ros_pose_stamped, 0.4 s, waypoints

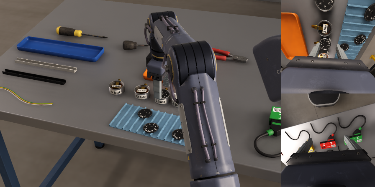R 444 35 192, 0 0 -100, 0 100 0, 110. L 475 583 55, -1 7 -100, -99 -11 0, 53. Camera -485 -27 892, 65 47 -60, 53 -85 -9
right_pose: {position: {x: 0.4440, y: 0.0345, z: 0.1925}, orientation: {x: 0.000, y: -1.000, z: 0.001, w: 0.001}}
right_gripper: {position: 0.1100}
left_pose: {position: {x: 0.4751, y: 0.5829, z: 0.0546}, orientation: {x: -0.743, y: 0.668, z: 0.027, w: 0.026}}
left_gripper: {position: 0.0534}

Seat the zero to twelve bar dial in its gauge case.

right_pose: {position: {x: 0.4440, y: 0.0344, z: 0.1925}, orientation: {x: 0.000, y: -1.000, z: 0.000, w: 0.000}}
left_pose: {position: {x: 0.3721, y: 0.5560, z: 0.0634}, orientation: {x: -0.741, y: 0.666, z: -0.070, w: -0.060}}
left_gripper: {position: 0.0560}
